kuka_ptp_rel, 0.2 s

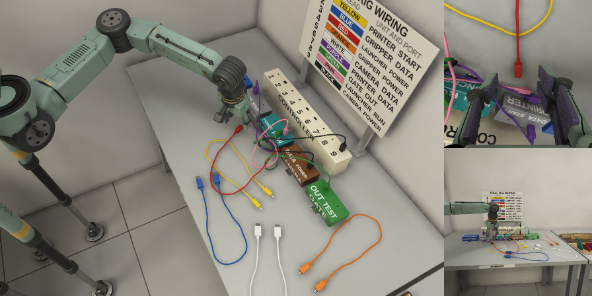R joints -43 99 90 97 -87 -89 -88, 794 -21 64, 17 13 -98, -56 83 1, 58. Torso joints 592. Base. Camera 523 -655 896, 19 54 -82, 94 -33 0

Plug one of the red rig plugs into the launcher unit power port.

PTP_REL {A1 0.05, A2 -0.28, A3 0.28, A4 0.06, A5 0.31, A6 0.19, A7 -0.19}
